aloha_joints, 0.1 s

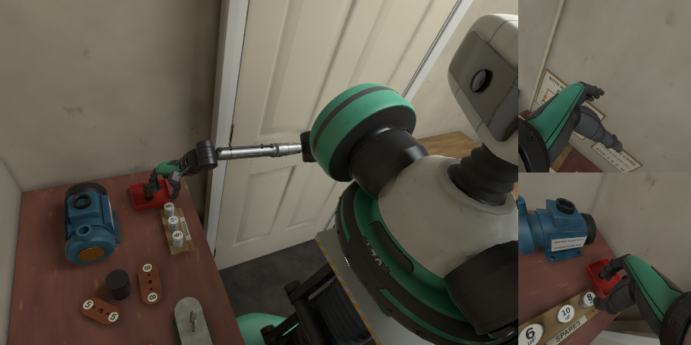R joints -31 35 23 117 15 -63 58, 346 -486 962, 14 7 -99, 63 -77 3, 44, tips 15 17 124, 23 76 125, 7 76 126, -10 40 66, -22 39 59. L joints 38 22 -8 134 16 -88 95, 504 163 1429, 70 -65 -30, -69 -71 -8, 96, tips 15 12 123, 21 -106 124, 4 -106 125, -13 -107 122, -28 -104 102. Torso joints 438. Base. Camera 419 119 1671, -39 -61 -69, -91 38 18
[0.671, 0.393, -0.135, 2.333, 0.284, -1.531, 1.664, 1.00, 0.015, 0.012, 0.123, 0.021, -0.106, 0.124, 0.004, -0.106, 0.125, -0.013, -0.107, 0.122, -0.028, -0.104, 0.102, -0.545, 0.617, 0.404, 2.036, 0.258, -1.099, 1.005, 0.45, 0.015, 0.017, 0.124, 0.023, 0.076, 0.125, 0.007, 0.076, 0.126, -0.010, 0.040, 0.066, -0.022, 0.039, 0.059, 0.438, 0.000, 0.000, 0.000]

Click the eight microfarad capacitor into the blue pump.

[0.671, 0.393, -0.135, 2.333, 0.284, -1.531, 1.664, 1.00, 0.015, 0.012, 0.123, 0.021, -0.106, 0.124, 0.004, -0.106, 0.125, -0.013, -0.107, 0.122, -0.028, -0.104, 0.102, -0.550, 0.669, 0.360, 2.071, 0.261, -1.170, 0.954, 0.45, 0.016, 0.017, 0.124, 0.023, 0.076, 0.125, 0.006, 0.076, 0.126, -0.010, 0.040, 0.065, -0.021, 0.039, 0.059, 0.438, 0.000, 0.000, 0.000]
